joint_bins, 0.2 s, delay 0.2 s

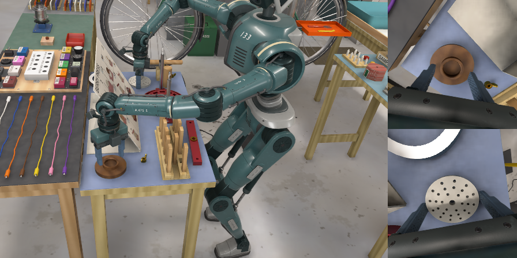R joints 99 52 -125 96 -87 62 -127, 465 -304 14, 0 -1 -100, -19 -98 1, 110. L joints 82 30 -90 50 87 -82 -41, 612 284 50, 1 0 -100, -87 -48 -1, 70. Torso joints 388. Base. Camera 598 1235 872, -22 -78 -59, -98 20 9

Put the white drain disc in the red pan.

128 127 128 127 128 128 128 162 128 128 128 128 128 128 128 162 128 128 128 128
